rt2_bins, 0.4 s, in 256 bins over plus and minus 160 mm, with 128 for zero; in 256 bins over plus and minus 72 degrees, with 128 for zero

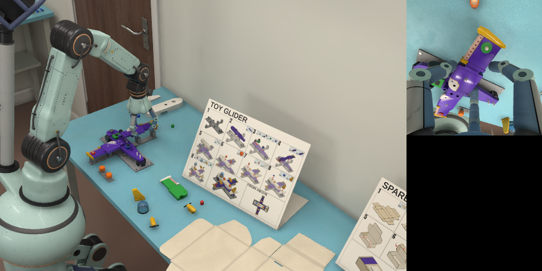R 372 83 73, 0 0 -100, 0 -100 0, 62, tips 0 -42 147, 32 19 147, -34 19 146. Base. Camera -538 -1478 1300, 50 65 -57, 79 -61 0

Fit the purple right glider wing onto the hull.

0 128 127 119 128 128 128 170 128 128 128 128 128 128 128 128 128 128 128 128
